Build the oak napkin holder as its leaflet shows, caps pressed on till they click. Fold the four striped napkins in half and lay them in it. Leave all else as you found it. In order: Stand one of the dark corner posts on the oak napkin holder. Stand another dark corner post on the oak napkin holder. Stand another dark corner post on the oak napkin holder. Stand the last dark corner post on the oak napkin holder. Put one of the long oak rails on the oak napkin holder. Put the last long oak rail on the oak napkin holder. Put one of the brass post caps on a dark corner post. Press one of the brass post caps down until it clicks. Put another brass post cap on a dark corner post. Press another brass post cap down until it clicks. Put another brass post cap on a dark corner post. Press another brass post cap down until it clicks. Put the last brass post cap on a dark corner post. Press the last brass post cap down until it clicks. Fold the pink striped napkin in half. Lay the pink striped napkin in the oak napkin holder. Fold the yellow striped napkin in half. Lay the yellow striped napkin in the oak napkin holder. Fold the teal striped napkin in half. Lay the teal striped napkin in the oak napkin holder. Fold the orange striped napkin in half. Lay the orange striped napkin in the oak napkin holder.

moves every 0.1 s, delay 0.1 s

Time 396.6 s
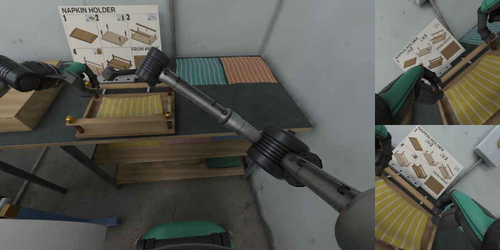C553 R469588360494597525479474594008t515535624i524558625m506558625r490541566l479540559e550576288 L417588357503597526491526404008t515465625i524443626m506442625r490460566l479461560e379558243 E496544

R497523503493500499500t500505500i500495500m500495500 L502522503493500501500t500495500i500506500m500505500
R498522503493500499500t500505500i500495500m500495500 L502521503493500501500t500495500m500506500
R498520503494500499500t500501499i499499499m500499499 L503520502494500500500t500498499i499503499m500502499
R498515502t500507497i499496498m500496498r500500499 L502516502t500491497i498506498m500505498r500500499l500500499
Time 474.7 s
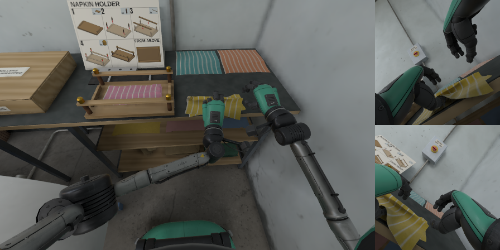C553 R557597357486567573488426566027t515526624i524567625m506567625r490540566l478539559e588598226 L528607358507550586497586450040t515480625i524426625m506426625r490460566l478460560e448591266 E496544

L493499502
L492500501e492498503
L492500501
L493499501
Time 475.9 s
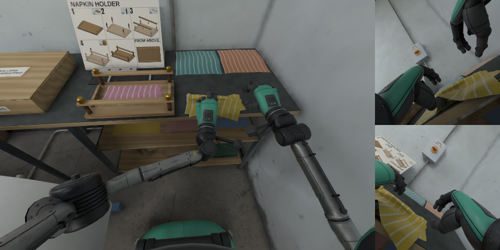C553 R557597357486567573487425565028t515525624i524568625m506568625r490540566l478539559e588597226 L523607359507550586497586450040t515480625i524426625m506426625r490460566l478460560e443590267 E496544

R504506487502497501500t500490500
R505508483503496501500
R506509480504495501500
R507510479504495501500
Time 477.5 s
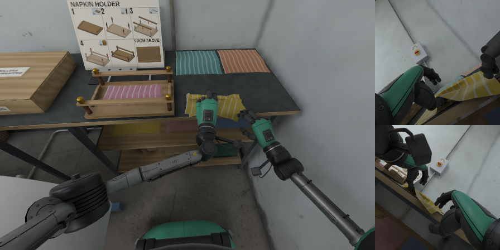C553 R556619343468553578480415549050t515514625i524580626m506580625r490540566l478539559e600588218 L523607359507550586497586450040t515480625i524426625m506426625r490460566l478460560e443590267 E496544

R495501509
R495501509
R496501509
R496500508
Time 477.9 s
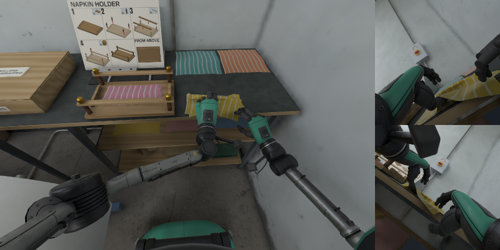C553 R554620347467553578479415549050t515514625i524580626m506580625r490540566l478539559e599590222 L523607359507550586497586450040t515480625i524426625m506426625r490460566l478460560e443590267 E496544

R497500507
R498499505
R498500504
R499500502
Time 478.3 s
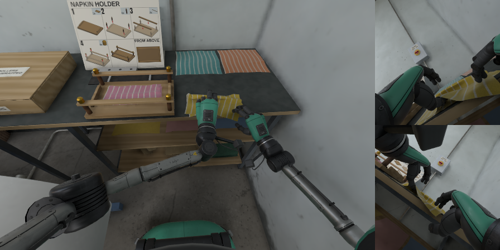C553 R552620350467553578479415549050t515514625i524580626m506580625r490540566l478539559e598591225 L523607359507550586497586450040t515480625i524426625m506426625r490460566l478460560e443590267 E496544

hold
hold
R500501499
R499503500
R499505500
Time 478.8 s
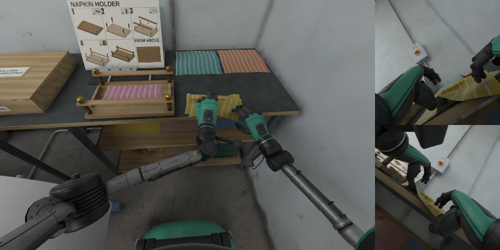C553 R552620350467553578479415549050t515514625i524580626m506580625r490540566l478539559e598591225 L523607359507550586497586450040t515480625i524426625m506426625r490460566l478460560e443590267 E496544

R499504500
hold
L499499500
R500500500 L498499500
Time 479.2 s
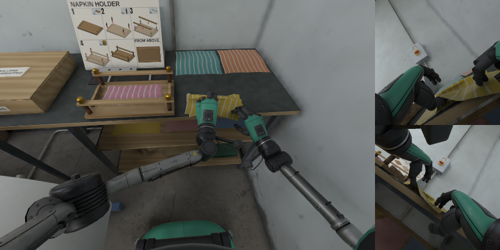C553 R552622350467553578479415549050t515514625i524580626m506580625r490540566l478539559e597592225 L523607359507550586497586450040t515480625i524426625m506426625r490460566l478460560e443590267 E496544

L496499500
L494500500
L493500500
L492499501
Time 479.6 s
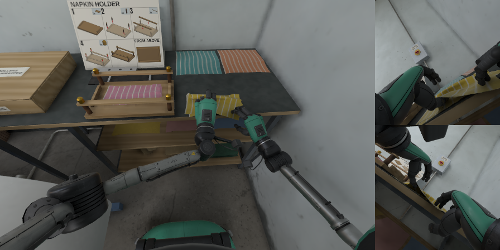C553 R552622350467553578479415549050t515514625i524580626m506580625r490540566l478539559e597592226 L522607359507550586497586450040t515480625i524426625m506426625r490460566l478460560e442590267 E496544

L492499501
L492499501
L492499500
L492499500
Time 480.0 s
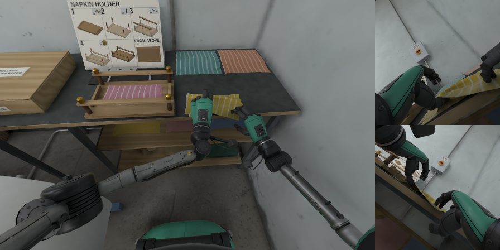C553 R552622350467553578479415549050t515514625i524580626m506580625r490540566l478539559e597592226 L518607360507550586497586450040t515480625i524426625m506426625r490460566l478460560e439590267 E496544

L492500500
L492500501
L492500500
L492499500
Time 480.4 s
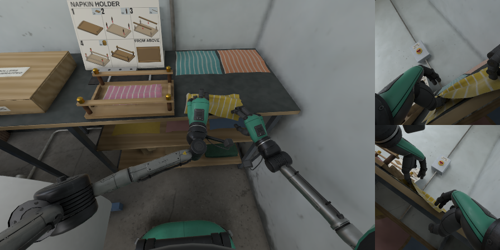C553 R552622350467553578479415549050t515514625i524580626m506580625r490540566l478539559e597592226 L515607360507550586497586450040t515480625i524426625m506426625r490460566l478460560e436590266 E496544

L492499500
L492499501
L492500500
L493500500
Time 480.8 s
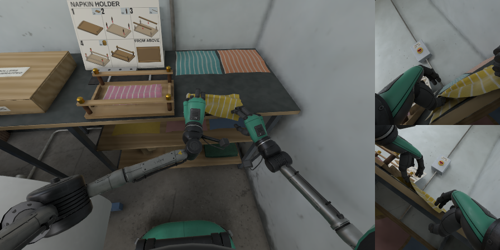C553 R552622350467553578479415549050t515514625i524580626m506580625r490540566l478539559e597592226 L512607360507550586497586450040t515480625i524426625m506426625r490460566l478460560e433590266 E496544

L495500500
hold
hold
hold
